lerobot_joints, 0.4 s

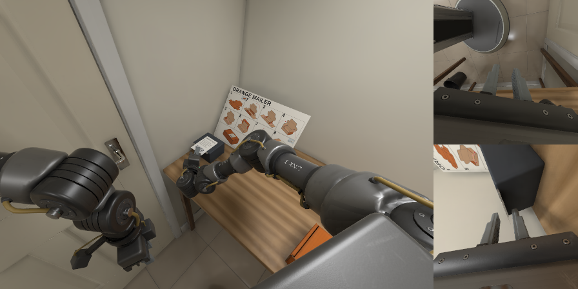R joints 66 11 -124 69 15 -91 36, 698 -196 79, 87 -48 -16, -8 18 -98, 24. L joints 99 9 -104 133 -69 0 123, 323 67 183, -9 -7 -99, 100 1 -9, 25. Torso joints 793. Base. Head -25 44. Camera 125 -34 694, 66 -30 -69, -42 -91 0
{"right_j1.pos": 66.3, "right_j2.pos": 10.8, "right_j3.pos": -124.1, "right_j4.pos": 69.0, "right_j5.pos": 14.9, "right_j6.pos": -90.7, "right_j7.pos": 35.5, "right_grip.pos": 22, "left_j1.pos": 98.8, "left_j2.pos": 9.2, "left_j3.pos": -104.1, "left_j4.pos": 133.1, "left_j5.pos": -68.6, "left_j6.pos": 0.0, "left_j7.pos": 123.0, "left_grip.pos": 22, "t1.pos": 793.5, "forward.pos": 0.0, "left.pos": 0.0, "turn_left.pos": 0.0, "pan.pos": -24.6, "tilt.pos": 43.8}

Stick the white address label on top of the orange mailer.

{"right_j1.pos": 66.3, "right_j2.pos": 10.8, "right_j3.pos": -124.0, "right_j4.pos": 68.9, "right_j5.pos": 14.8, "right_j6.pos": -90.6, "right_j7.pos": 35.4, "right_grip.pos": 0, "left_j1.pos": 98.8, "left_j2.pos": 9.2, "left_j3.pos": -104.1, "left_j4.pos": 133.0, "left_j5.pos": -68.6, "left_j6.pos": 0.1, "left_j7.pos": 122.9, "left_grip.pos": 22, "t1.pos": 793.4, "forward.pos": 0.0, "left.pos": 0.0, "turn_left.pos": 0.0, "pan.pos": -24.5, "tilt.pos": 43.8}
